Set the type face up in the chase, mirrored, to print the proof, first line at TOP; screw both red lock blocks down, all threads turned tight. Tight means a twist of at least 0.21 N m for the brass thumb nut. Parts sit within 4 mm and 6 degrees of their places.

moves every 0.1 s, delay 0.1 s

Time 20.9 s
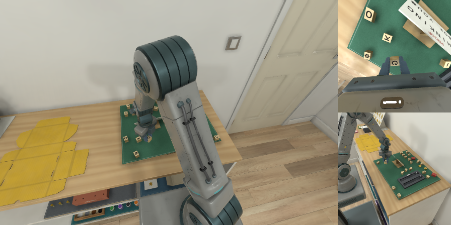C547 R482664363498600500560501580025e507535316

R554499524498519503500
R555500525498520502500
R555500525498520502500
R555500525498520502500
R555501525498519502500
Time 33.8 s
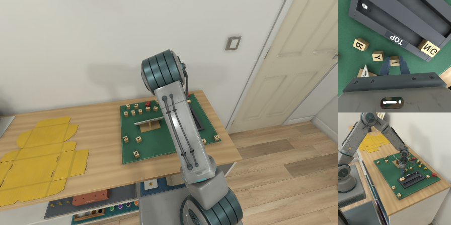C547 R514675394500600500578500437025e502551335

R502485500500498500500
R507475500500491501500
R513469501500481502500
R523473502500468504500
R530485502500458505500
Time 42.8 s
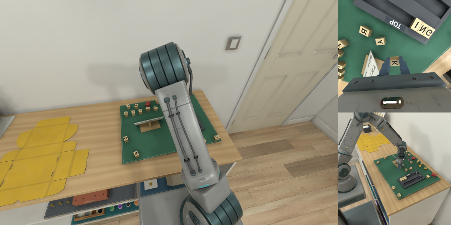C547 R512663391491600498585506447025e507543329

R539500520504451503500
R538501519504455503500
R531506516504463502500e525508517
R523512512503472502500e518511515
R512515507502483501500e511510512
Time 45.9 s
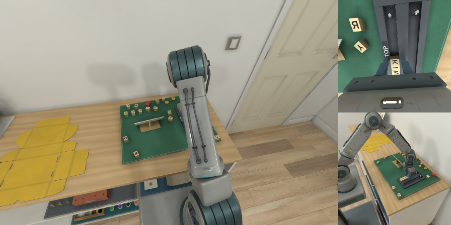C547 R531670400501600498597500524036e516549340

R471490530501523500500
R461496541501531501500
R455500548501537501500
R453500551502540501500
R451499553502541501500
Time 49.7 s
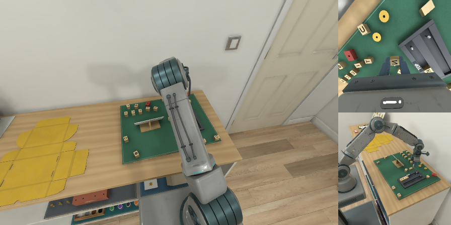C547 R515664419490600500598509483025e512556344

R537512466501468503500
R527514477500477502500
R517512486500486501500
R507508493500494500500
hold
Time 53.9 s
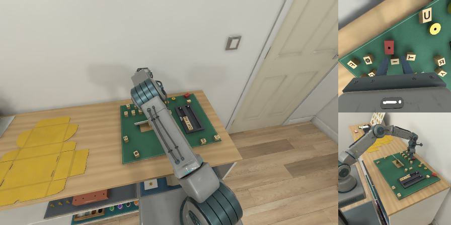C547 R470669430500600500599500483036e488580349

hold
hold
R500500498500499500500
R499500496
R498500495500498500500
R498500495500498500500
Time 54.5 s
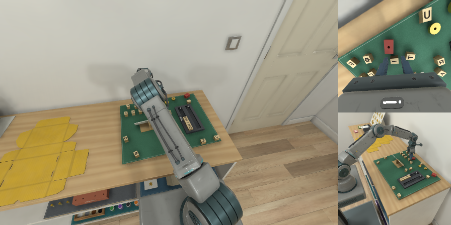C547 R470669429500600500599500485036e487579348

hold
hold
hold
R500505500
R500510500
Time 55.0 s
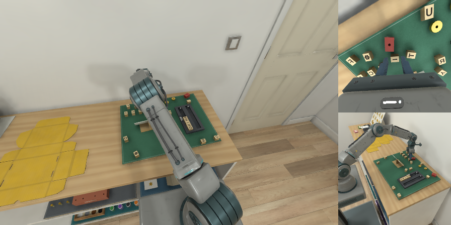C547 R469670428500600500599500486036e487579348

R500511500
R501510500
R501506500
R500503500500500500481
hold
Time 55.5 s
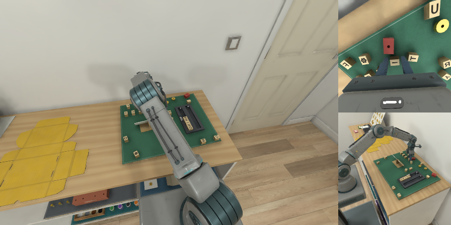C547 R469674428500600500599500486034e487581348

hold
hold
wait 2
R501493500500500500490
R503486499
R511476497500498501500
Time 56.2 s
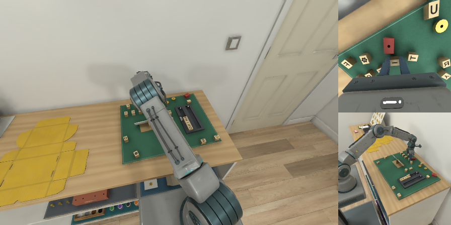C547 R470672427500600500599500486025e487579348

R522471493500495501500
R538475489499493502500e517467490
R550486485499490503500
R558494483499488503500
R563498482499488503500
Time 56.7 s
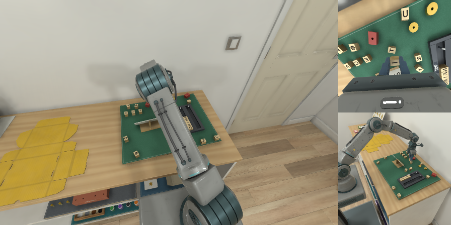C547 R491662421496600499600504501025e498562343

R564501481499488504500
R563503481500487504500
R558510483500488503500
R549517486500490503500
R534519490500493502500e519503508
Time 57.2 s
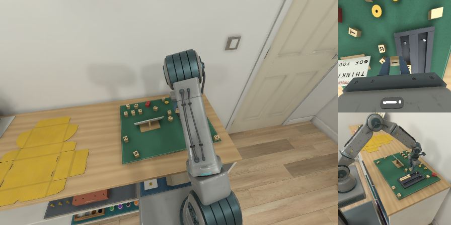C547 R523666412489599497597511523025e518553344

R521515493500496501500
R509508497500498500500
hold
hold
hold
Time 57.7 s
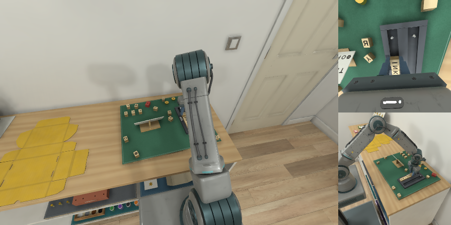C547 R529670410488599497596512527025e521555346

R500500500
R501501499498500500500
R501503497497500499500
R501503498
R502502499
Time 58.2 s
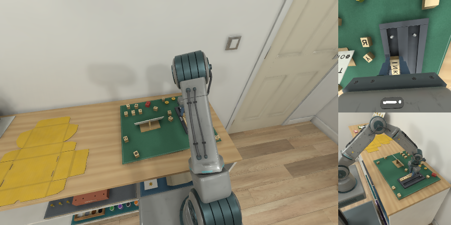C547 R529671410489599494596512526025e521556346

R502502499501500497500
R500504499501500494500
R500505499502500493500
R499505499502500494500
R499504499502500495500
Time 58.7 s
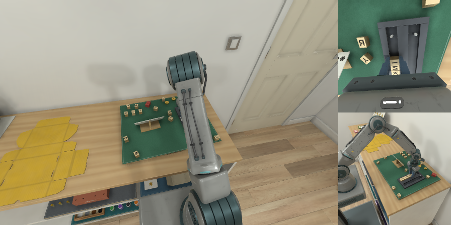C547 R529673409498600497596503527025e516556346

hold
R500501499500500499511
hold
hold
hold
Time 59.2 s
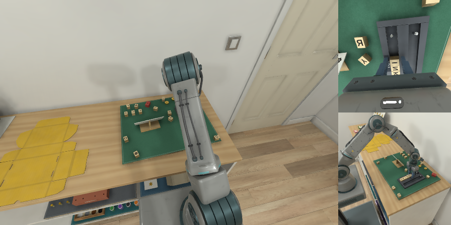C547 R529673409501600497596500527036e514556345

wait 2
R500494500
R501488497
R505484489
R511484478
R518489463
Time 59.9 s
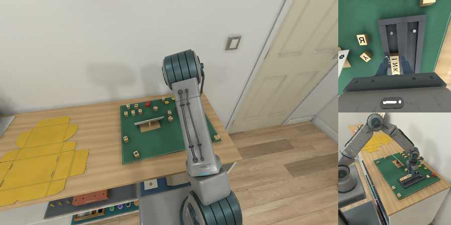C547 R530668406501600498596500526036e516550340

R524496450501501500500
R529500442
R530501439501501500500
R528502442501501501500
R523504450500501501500e516486481
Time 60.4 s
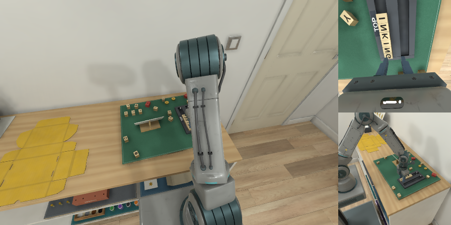C547 R544667377500600500597500525036e526536326

R517507465500501500500
R510508480
R505505491
hold
hold
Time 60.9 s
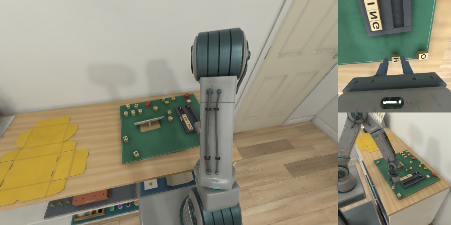C547 R551669364500600500597500524036e530535323

R500500500
hold
R502501501
R503503501500499500500
R503506501
R501508500
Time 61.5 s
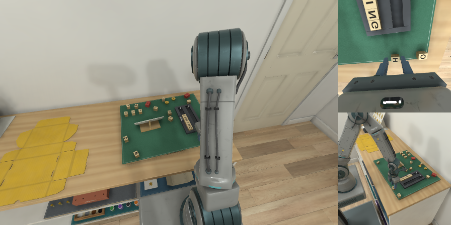C547 R552670364500600500597500525036e530535325

R500509500
R500508500
R500505500
R500503501500500500481
hold
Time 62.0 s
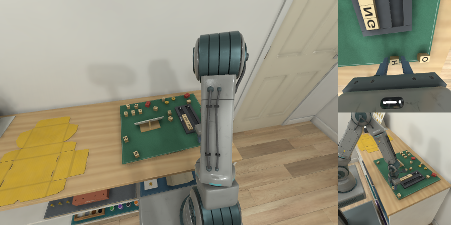C547 R552674364500600500597500525033e531537328

hold
hold
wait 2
R500494500
R499486502
R494475510
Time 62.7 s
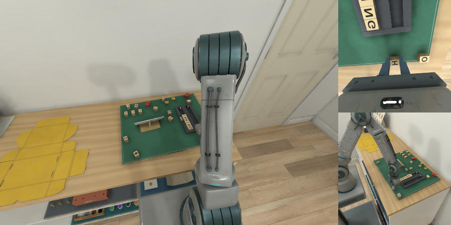C547 R552671364500600500597500525025e530536326

R490468521499499501500
R483472536499499503500
R477481549499500504500
R473491558499500504500
R470497561499499504500
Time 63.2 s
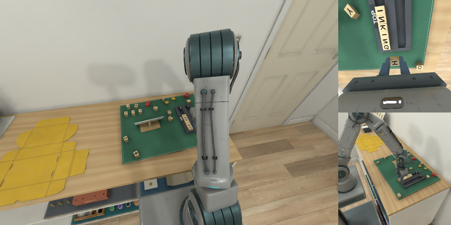C547 R542659385495600498597505525025e525538327

R470501561499499504500
R472505558500500504500e489531535
R477515548500500503500
R483523536500499502500
R491523521
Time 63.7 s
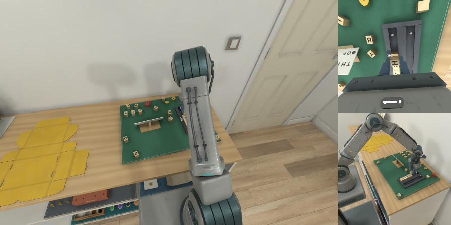C547 R528665413490599496596511527025e520554345

R497517509501500501500
R499509502
hold
hold
hold
hold
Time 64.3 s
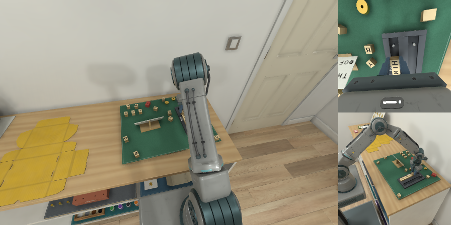C547 R527670415489599497596512527025e520558348

hold
R501501499499500500500
R501503498498500500500
R501503498
R502502499499500500500
R502502499500500498500
R500504499501500495500
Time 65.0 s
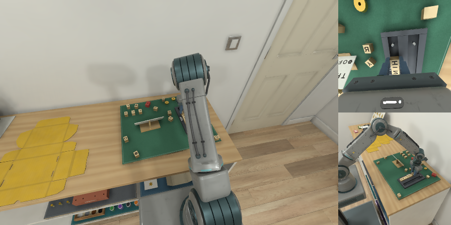C547 R528671415489599495596512527025e520559349

R500505499502501493500
R500505499502500493500
R499505499501500494500
R499504499501500496500
R499502499501500499511
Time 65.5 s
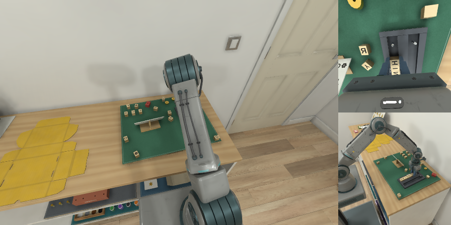C547 R527673414500600497596500526025e513559348

hold
hold
R500499500
hold
hold
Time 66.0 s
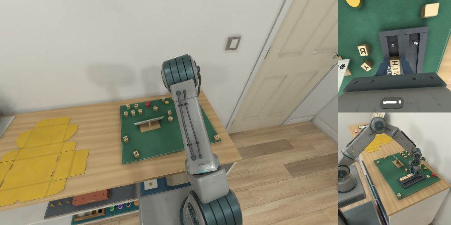C547 R527674414501600498596500526036e514559347

hold
R500494500
R498489501500501500500
R490484504500504500500
R479484508500508500500
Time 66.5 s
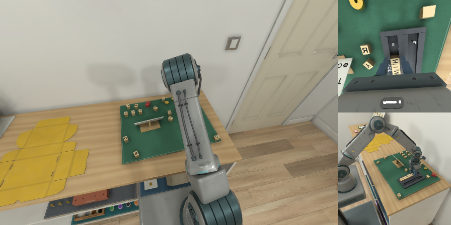C547 R525669415500600498597500524036e513557346

R463489513500514500500
R451496517501519500500
R443500521501522500500
R440500522501523500500e466528504
R444502521501522500500
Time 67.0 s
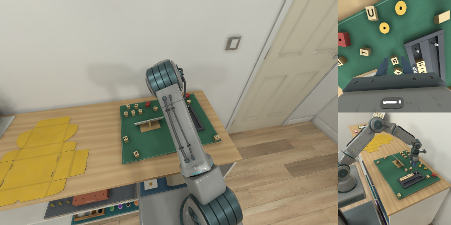C547 R499666424500600499599500489036e498566347

R451505517501519500500
R467506512501513500500
R481507508501508500500
R491505504
R497502501500501501500
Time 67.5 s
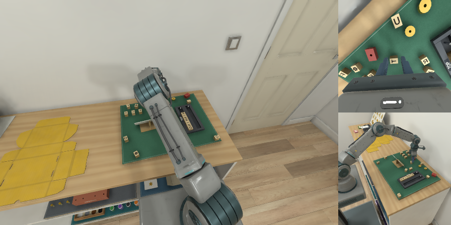C547 R483669430501600500595499468036e491576349

hold
R501499500
hold
hold
R499502496
R498504494
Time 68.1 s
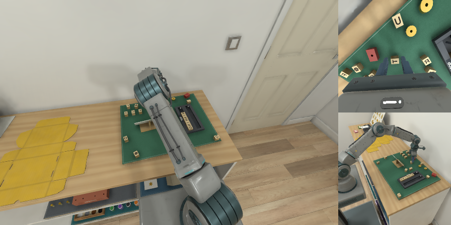C547 R483670429500600500595500468036e491576348

R498506495500499500500
R499508498
R500509500
R500508500
R500506500
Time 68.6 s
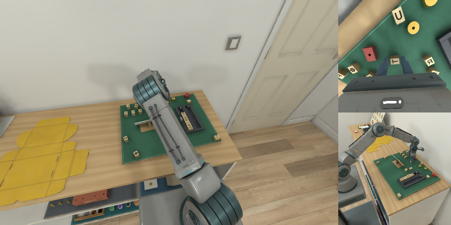C547 R482674428500600500595500469036e490577349

R501503500500500500481
hold
R500500500
hold
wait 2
R501493500
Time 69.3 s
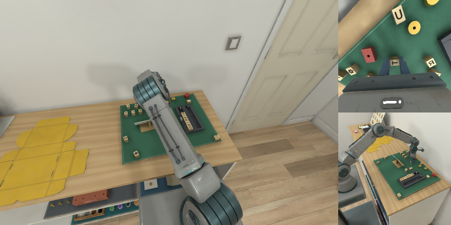C547 R482674428500600500595500469025e490578349

R503485499500499500500
R512473498500496501500
R525467495500491502500
R543468492499484503500
R556476489499478504500e534469496
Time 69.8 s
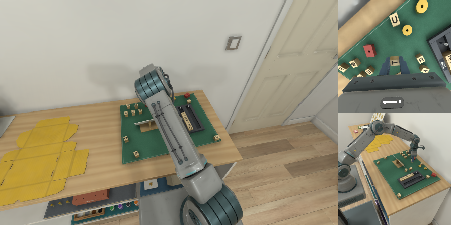C547 R490663427498600500598502478025e497566346

R564490488500475505500e540474500
R565503488500474506500e542483504
R555518490500478505500e537496509
R540527493500484503500
R522526496500491501500
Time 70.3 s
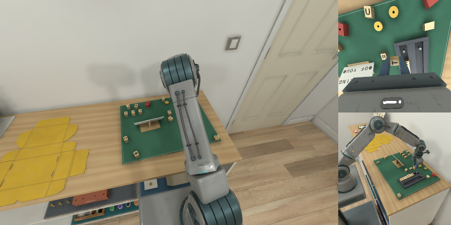C547 R521663421489599497597511520025e517559349

R510518498500496501500
R503509499
hold
hold
hold
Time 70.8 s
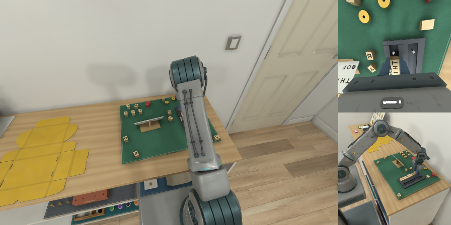C547 R526670420488599496596513526025e519561351

hold
R500501499499499499500
R500502498498499499500
R501502498
R503502499499500499500
R502503499500500497500
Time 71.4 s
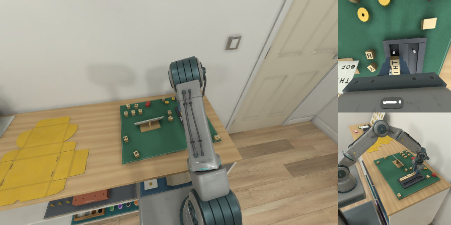C547 R526671419489599494596512527025e519562351

R500504499502500494500
R500505499502500493500
R500504498502500494500
R499504498501500495500
R499502499
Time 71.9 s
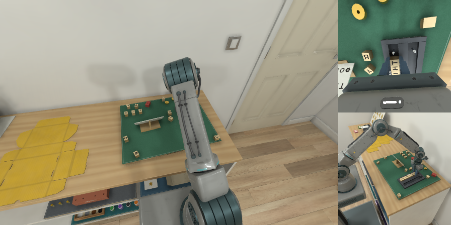C547 R526673418499600497596502527025e513562350

R499501500500500499511
R500501500
hold
hold
hold
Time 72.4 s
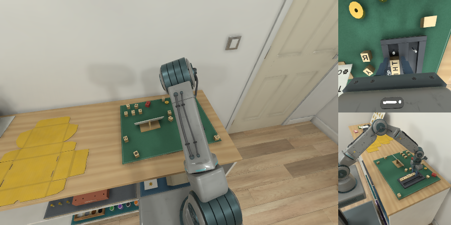C547 R526673418501600497596500527036e512563350

hold
R499494500
R497487500500499500500
R489480502501495501500
R478478505501489502500
R462485509500482503500
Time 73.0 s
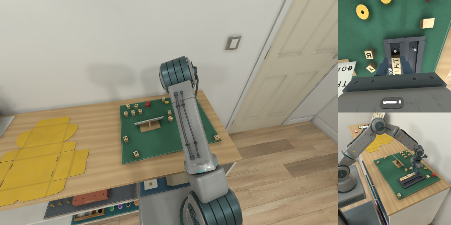C547 R522667419500600498595501532036e511559347

R448493512501476504500
R439499514502472505500
R435499515503469505500
R433500515503468505500e483520508
R432500516503469505500
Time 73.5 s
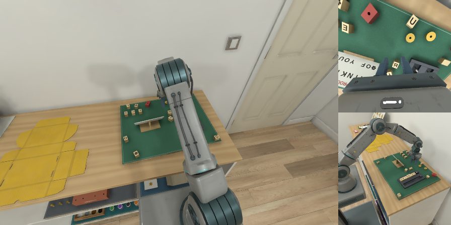C547 R492664426493600499568506573036e505566349

R433501515504469505500
R435501515505469505500
R441504514505472504500
R449509512505477503500
R463511508504484503500
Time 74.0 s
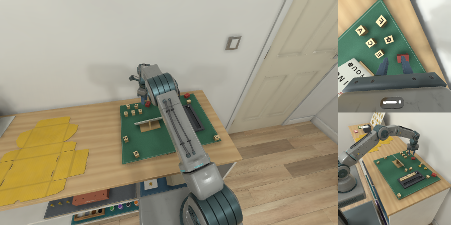C547 R458666434485599500518502598036e496584355

R478510505502490502500
R491506503501495501500
hold
hold
hold
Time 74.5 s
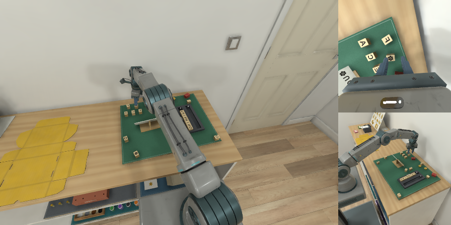C547 R450669436483599501505500600036e495591357

hold
Re494500497
Re489501495
R499500500e488503494
Re488505495
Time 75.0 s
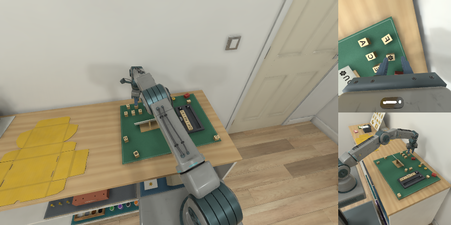C547 R450669436483599501505500600036e491591355

Re488505495
Re489505495
Re489506495
Re489507495
R500499500500500500509e491506496
